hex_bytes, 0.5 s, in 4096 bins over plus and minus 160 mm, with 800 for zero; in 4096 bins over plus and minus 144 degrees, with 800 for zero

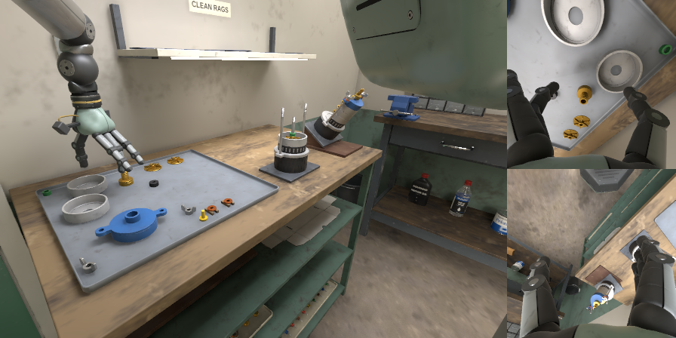R 392 -19 608, 0 100 0, -100 0 -1, 126, tips 0 -75 145, 23 74 147, 0 74 147, -23 74 147. L -390 260 606, 1 100 -2, -96 1 26, 100, tips 0 60 145, 23 -102 129, 0 -58 147, -23 -102 129. Base. Camera 343, 1 40 92, 100 -2 0

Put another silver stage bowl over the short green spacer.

7FC803801800800800000800800800800800800800800800800800800878A62937800800800339800800800800800800800800800800800800800800800
